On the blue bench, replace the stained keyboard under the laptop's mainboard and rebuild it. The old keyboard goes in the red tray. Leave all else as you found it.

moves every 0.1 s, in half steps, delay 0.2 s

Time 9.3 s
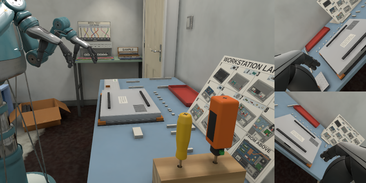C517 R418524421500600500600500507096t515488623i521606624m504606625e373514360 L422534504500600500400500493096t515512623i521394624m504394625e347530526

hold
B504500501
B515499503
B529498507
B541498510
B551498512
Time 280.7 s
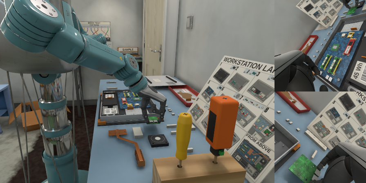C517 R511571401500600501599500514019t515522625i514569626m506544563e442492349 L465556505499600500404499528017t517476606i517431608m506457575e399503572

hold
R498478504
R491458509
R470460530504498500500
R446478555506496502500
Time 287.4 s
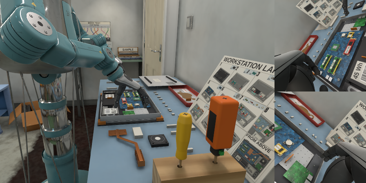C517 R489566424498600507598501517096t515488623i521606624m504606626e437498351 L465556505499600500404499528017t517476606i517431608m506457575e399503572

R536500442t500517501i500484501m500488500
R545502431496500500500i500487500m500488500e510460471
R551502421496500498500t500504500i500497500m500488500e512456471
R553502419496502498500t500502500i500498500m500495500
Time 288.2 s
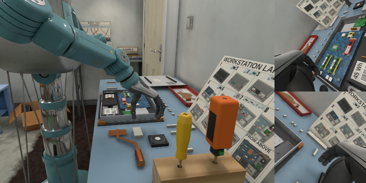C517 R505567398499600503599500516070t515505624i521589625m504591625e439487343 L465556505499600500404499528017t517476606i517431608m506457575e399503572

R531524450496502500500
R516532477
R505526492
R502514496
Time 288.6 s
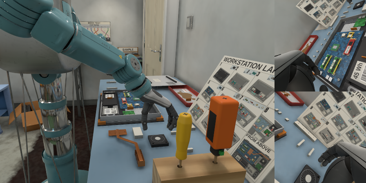C517 R513570385499600500599501515068t515505624i521589625m504589625e440484342 L465556505499600500404499528017t517476606i517431608m506457575e399503572

hold
R500502500
hold
hold
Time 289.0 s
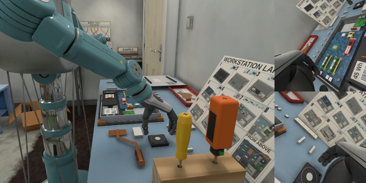C517 R514573384500600500599500515068t515505624i521589625m504589625e441486343 L465556505499600500404499528017t517476606i517431608m506457575e399503572

hold
R500518500
R502534502498498498500
R502536502
R500526502
R500514500
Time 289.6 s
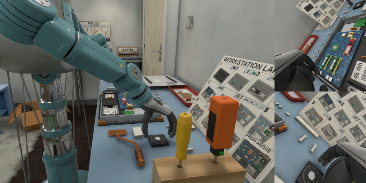C517 R514577384500600500599500516068t515505624i521589625m504589625e441488345 L465556505499600500404499528017t517476606i517431608m506457575e399503572

hold
hold
Rt500503500i500497500m500497500
Rt500505500i500495500m500495500
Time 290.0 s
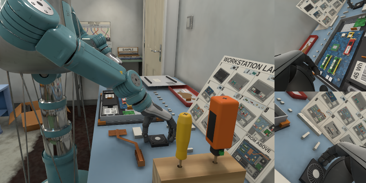C517 R514580385500600499599500516068t515505624i521589625m504589625e441490347 L465556505499600500404499528017t517476606i517431608m506457575e399503572

Ri500495500m500495500
Rt500504500i500495500m500495500
Rt500504500i500495500m500495500
Rt500504500i500495500m500495500
Rt500499500i501500500m500499500
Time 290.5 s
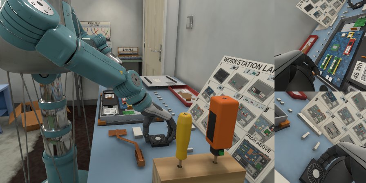C517 R514580385501600499599500516058t515510624i521583625m504583625e441490347 L465556505499600500404499528017t517476606i517431608m506457575e399503572

Rt500506500i500497500m500499500
Rt500513499i500494499m500497499
Rt501518498i499490499m500495499
Rt501516498
Rt501517498i500489499m500493499
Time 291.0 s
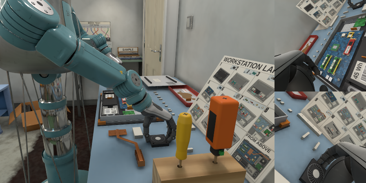C517 R514580385500600499599500516054t515511625i521581625m504581626e441490347 L465556505499600500404499528017t517476606i517431608m506457575e399503572

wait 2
R500492500
R500484500
R500476500
R500470500
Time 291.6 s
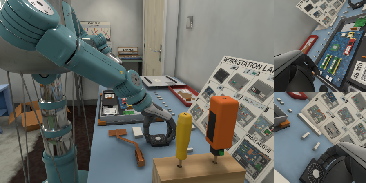C517 R514580385500600499599500516053t515512624i521580625m504581625e441490346 L465556505499600500404499528017t517476606i517431608m506457575e399503572

R500464500
R500464500
R500476500
R500488500
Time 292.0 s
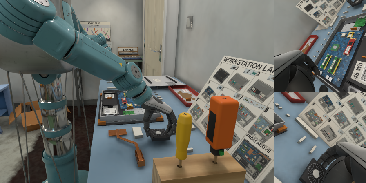C517 R514574385501600499599499516053t515512624i521580625m504580625e440487344 L465556505499600500404499528017t517476606i517431608m506457575e399503572

R500496500
hold
hold
R497488518
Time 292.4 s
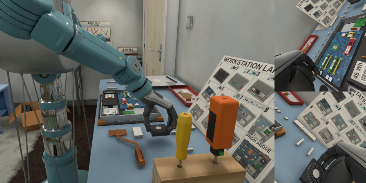C517 R514570385501600499599500516053t515512624i521580625m504580625e440485342 L465556505499600500404499528017t517476606i517431608m506457575e399503572

R491478540e506498502
R488482567e511512515
R484494587
R481500599
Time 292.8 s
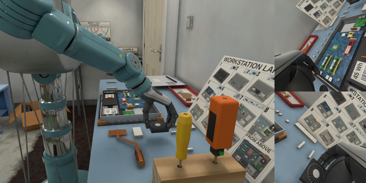C517 R513568388500600500599500516053t515512624i521580625m504580625e441484343 L465556505499600500404499528017t517476606i517431608m506457575e399503572

R479500599
R479500599
R480500597
R482500597500498500500e518540557
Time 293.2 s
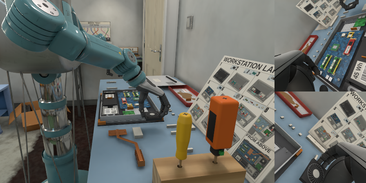C517 R510567408501600499599500516053t515512624i521580625m504580625e443492350 L465556505499600500404499528017t517476606i517431608m506457575e399503572

R482504591e518536557
R488516565
R492528538
R497524516
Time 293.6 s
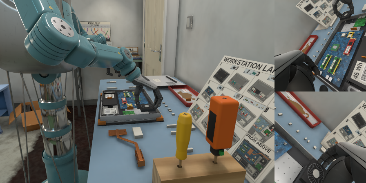C517 R506568428501600499599500517053t515512624i521580625m504580625e446501361 L465556505499600500404499528017t517476606i517431608m506457575e399503572

R498512506
R500504502
hold
hold
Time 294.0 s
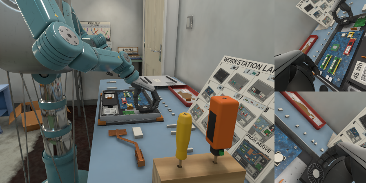C517 R505572433500600499599500517053t515512624i521580625m504580625e446505366 L465556505499600500404499528017t517476606i517431608m506457575e399503572

hold
R500506500
R500514500
R500514500500502502500
R500512500
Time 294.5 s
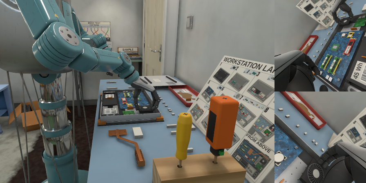C517 R505572433501600499599500517053t515512624i521580625m504580625e446505367 L465556505499600500404499528017t517476606i517431608m506457575e399503572

R500510500500500500500
R498510500
hold
R500502500
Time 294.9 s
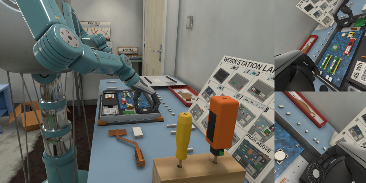C517 R505575433500600499599500516053t515512624i521580625m504580625e446506368 L465556505499600500404499528017t517476606i517431608m506457575e399503572

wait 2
Rt501508499i499494499m500497499
Rt500501500i500500501m500499500
Rt500499500i500501500m500501500
Rt500499500i500502500m500502500
Rt500498500i500502500m500503500
Rt500498500i500503500m500503500
Rt500496500i500504500m500504500
Rt500497500
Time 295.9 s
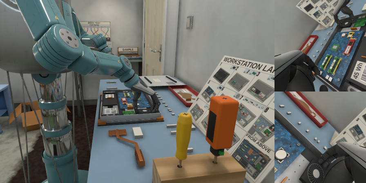C517 R504576433500600499599500516058t515510624i521582625m504583625e446506368 L465556505499600500404499528017t517476606i517431608m506457575e399503572

hold
Rm500502500
R500490500
R500470500m500502500
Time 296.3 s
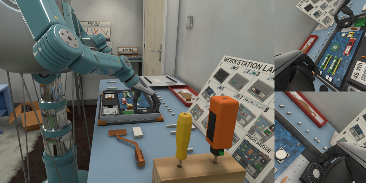C517 R504576433500600499599500516064t515507624i521586625m504585625e446506368 L465556505499600500404499528017t517476606i517431608m506457575e399503572

R502458500
R500456500
R500466500t500501500
R502480500
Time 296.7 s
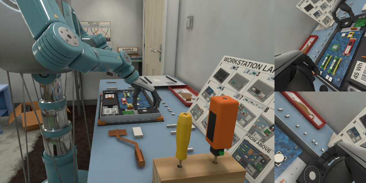C517 R505571433500600499599500516065t515506624i521586625m504587625e446505366 L465556505499600500404499528017t517476606i517431608m506457575e399503572

hold
R500498500
hold
hold
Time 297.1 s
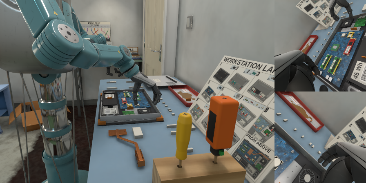C517 R505566433500600499599500516065t515507624i521586625m504587625e447503365 L465556505499600500404499528017t517476606i517431608m506457575e399503572

hold
Rt500499500i500501500m500499500
Rt500495501i499506501m500487496
Rt500489500i497513500m501466480
Rt500484499i495516498m502460461
Rt500486498i495512497m502472459
Ri497507498
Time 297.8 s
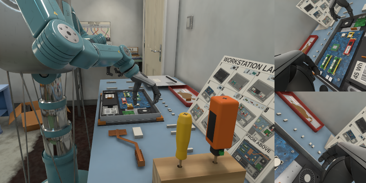C517 R505566433500600499599500516066t515504625i520590626m504579623e447503365 L465556505499600500404499528017t517476606i517431608m506457575e399503572

Rm501497489
Rm500499494
Rm500500495
hold
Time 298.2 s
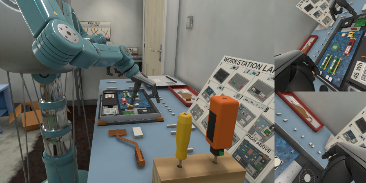C517 R505566433500600499599500516071t515488623i515606623m506543579e447503365 L465556505499600500404499528017t517476606i517431608m506457575e399503572

hold
hold
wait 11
R496500494500492500500t500502501i500491502
R493502486500480500500t500508501i500486502
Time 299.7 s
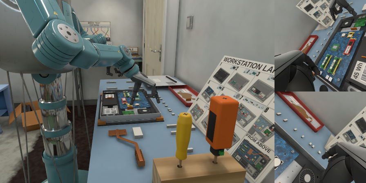C517 R505566433500600499599500516072t515488623i515606624m506543574e447503365 L465556505499600500404499528017t517476606i517431608m506457575e399503572

R487504477500470500500t500511501i500484497e501470460
R486504473500466500500t500513501i500488493e501462456
R484504471500464500500i500489485
R484504473502462502500t500505499i500496492
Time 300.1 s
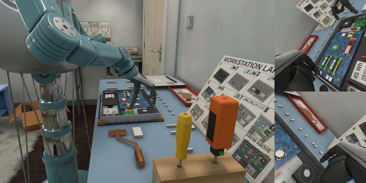C517 R503566430500600499595500532056t515495624i515589624m506543574e447500360 L465556505499600500404499528017t517476606i517431608m506457575e399503572

R486504473502462502500t500501497i500496492
R486506471500462502500t500505493i500498496
R484506471500462500500t500510486
R484504471500462500500t501512491i500498500
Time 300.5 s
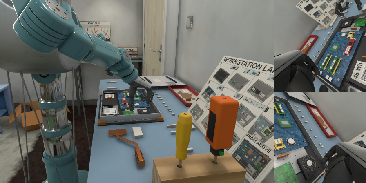C517 R499567424500600500583500556043t515504624i515581611m506543574e447492352 L465556505499600500404499528017t517476606i517431608m506457575e399502572

R484504473500462500500t501514500i502489497m500500498
R486504473500462502500t499498501i500500499m500500501
R484506473502462502500t500499495i500502500m500500501
R486504473502462502500t500496492i499506501m500500501
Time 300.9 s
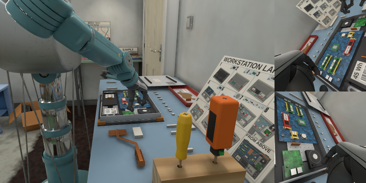C517 R496568419500600499567500575028t516516615i516576609m506544574e448484347 L465556505499600500404499528017t517476606i517431608m506457575e399502572

R486504473500464500500t500499494
R488502475500466500500t500499497
R488504475498468502500
R488504473498466502500
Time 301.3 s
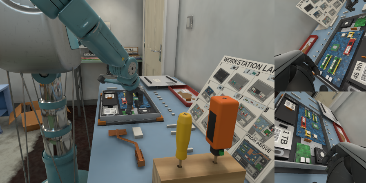C517 R493569412500600500542500591031t516515609i516579609m506543574e454475346 L465556505499600500404499528017t517476606i517431608m506457575e399502572

R482506473500462502500
R482504473502460500500
R484506475502460500500
R485508477500460500500
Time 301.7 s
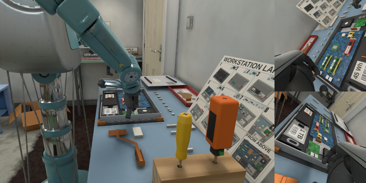C517 R490570407500600499517501598032t516515608i516579609m506544574e454473345 L465556505499600500404499528017t517476606i517431608m506457575e399502572

R487512481500462500500
R489514481500464500500
R491524483500474500500
R493538486500488500500
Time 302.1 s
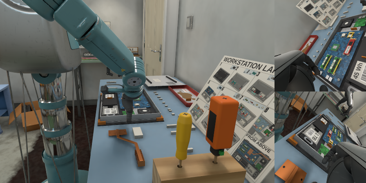C517 R487572403500600500493500600032t516515608i516579609m506543574e452476345 L465556505499600500404499528017t517476606i517431608m506457575e399502572

R495538490
R498522496
R500508498
hold
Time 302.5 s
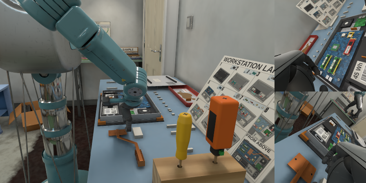C517 R486579400500600500481500598032t516515608i516579609m506544574e453481348 L465556505499600500404499528017t517476606i517431608m506457575e399502572

hold
R498502502
R498514502
R496528502500498500500
R496530500
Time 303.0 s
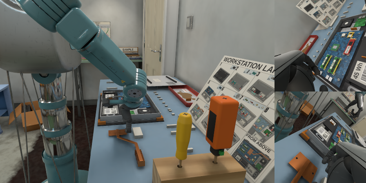C517 R486579399500600500481500598032t516515608i516579609m506543574e452481348 L465556505499600500404499528017t517476606i517431608m506457575e399502572

R498522500
R500512500
hold
hold
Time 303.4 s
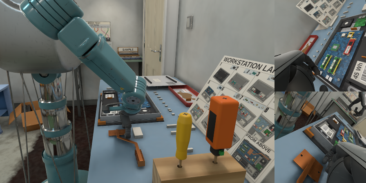C517 R485585400500600500480500598032t516515608i516579609m506544574e453485351 L465556505499600500404499528017t517476606i517431608m506457575e399502572

Rt500503499i501498499
Rt500505498i501495499
hold
Rt500505499i500495500
Rt500504500i500495500
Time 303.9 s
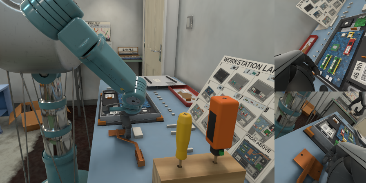C517 R485585400500600500480500598028t516517607i516577608m506543574e453485351 L465556505499600500404499528017t517476606i517431608m506457575e399502572

Rt500499500i500499500
Rt500502500i500497499m500500499
Rm500500497
Rt500503499i500496499
Rt501503499i501496499m500500497
Rt501504499i501495499m500500498
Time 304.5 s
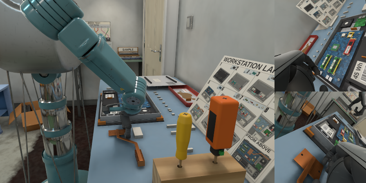C517 R485585400500600500480500598024t516519606i516573608m506544574e453485351 L465556505499600500404499528017t517476606i517431608m506457575e399502572

Rm500500498
Rt500505499i501494498m500500498
hold
Rt500506499i501492498m500500498
hold
R500498500t500508499i501491497m500501498
R500492500
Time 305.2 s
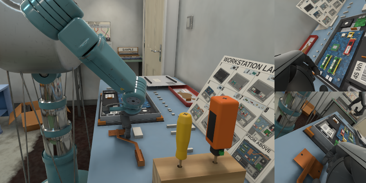C517 R485585400500600500480500598023t517520606i517573608m506544568e453485351 L465556505499600500404499528017t517476606i517431608m506457575e399502572

R500482500t501509498i502490496m500500498e505482490
R500472500
R500466500
R500464500t500508497i501491497
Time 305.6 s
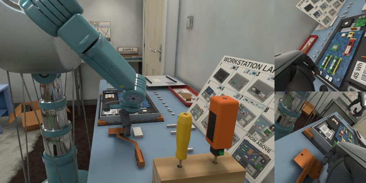C517 R485582400500600500480500598023t517520607i517573608m506544566e453484350 L465556505499600500404499528017t517476606i517431608m506457575e399503572

R500470500t499505498i500494498
R500480500t499504499i500496499m500500501
Rm500500503
hold
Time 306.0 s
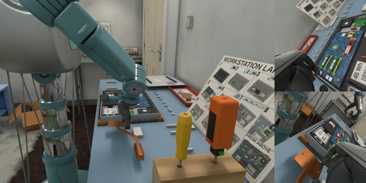C517 R485576400500600500480500598023t517520607i517573607m506544566e452479346 L465556505499600500404499528017t517476606i517431608m506457575e399503572

hold
R502480506
R503464518
R509466547
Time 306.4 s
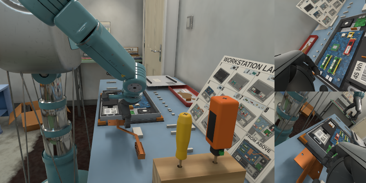C517 R485575400500600500480500598023t516520607i517573608m506544568e452478346 L465556505499600500404499528017t517476606i517431608m506457575e399503572

R517482577500500498500
R522492598502500498500e543512543
R523498602502500496500e547514551
R523498602e546516557
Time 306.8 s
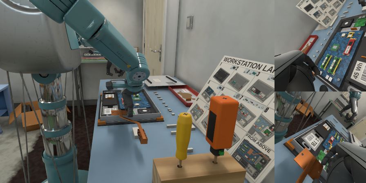C517 R488569411501600500480500598023t516520607i517573608m506544568e455477348 L465556505499600500404499528017t517476606i517431608m506457575e399503572

R524498600502500496500e544516561
R523498602
R523500602502500496500
R521500602
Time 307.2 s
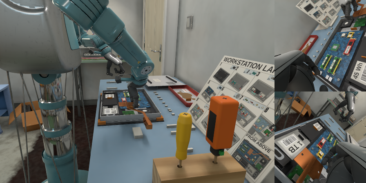C517 R492569430502600502480499598023t516520607i517573608m506544568e465480359 L465556505499600500404499528017t517476606i517431608m506457575e399503572

R522498600500500496500
R523498602500500496500e529508584
R523498602502500496500e524508588
R522502596502500496500e516510585
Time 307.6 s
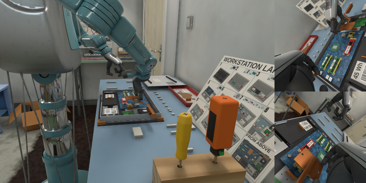C517 R498569454505600503480498598023t516520607i517573608m506544568e472484375 L465556505499600500404499528017t517476606i517431608m506457575e399503572

R519508583502500496500
R512518557
R506526528
R503522508
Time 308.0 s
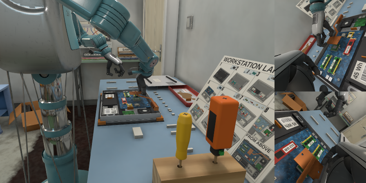C517 R502570473506600504480497598023t516520607i517573608m506544568e476486393 L465556505499600500404499528017t517476606i517431608m506457575e399503572

R500514502
hold
hold
hold
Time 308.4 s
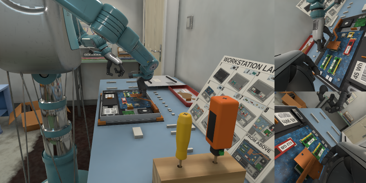C517 R502574475507600504480497598023t516520607i517573608m506544568e474490399 L465556505499600500404499528017t517476606i517431608m506457575e399503572

hold
R502508498498500498500
R502514498
R502516498498500500500
R502512498
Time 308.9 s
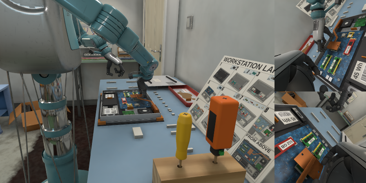C517 R503575475508600504480498598023t516520607i517573608m506544568e474490399 L465556505499600500404499528017t517476606i517431608m506457575e399503572

R500510500
R500508500
R500506500
hold
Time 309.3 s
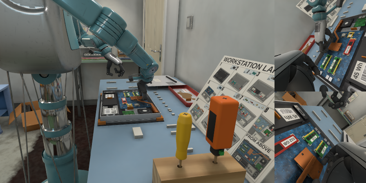C517 R503578475507600503480498598023t516520607i517573608m506544568e473492401 L465556505499600500404499528017t517476606i517431608m506457575e399503572

hold
Rt500502499i500498500
Rt500500501i500499500
Rt500499500i500501500
Rt500498500i500502500
Rt498497500i500503500
R500502500t499496500i500504500
Rt499495502i499505502m500500502
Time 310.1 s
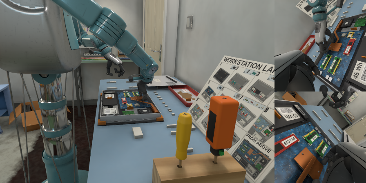C517 R503578475508600503480498598025t516519607i517574607m506544568e472492401 L465556505499600500404499528017t517476606i517431608m506457575e399503572

Rt500497501m500500504
Ri499502501m500500504
Rm500500503
R500498500m500500502
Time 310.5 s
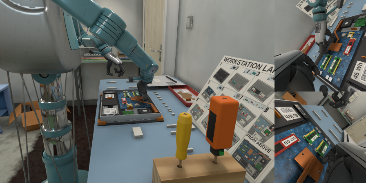C517 R503578475508600503480498598032t515514608i516579609m506544571e472492401 L465556505499600500404499528017t517476606i517431608m506457575e399503572

R500494502
R500490502m500500501
R500488502
R498486502500500502500t501506498i501495498
